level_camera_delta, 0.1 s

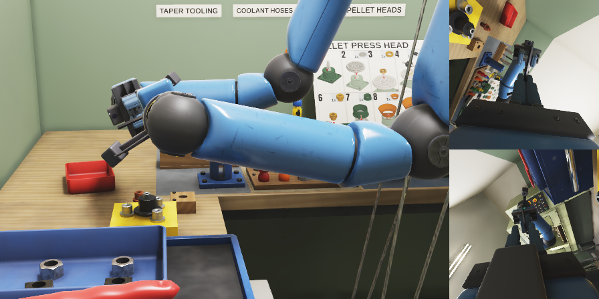R -145 213 1000, 20 -10 -97, 36 93 -2, 22. L -104 197 938, -22 13 97, -38 -92 4, 5. Base. Camera 438, 0 27 96, 100 0 0

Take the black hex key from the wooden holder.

R503498485500500500500 L504497500503501503495 B500500500
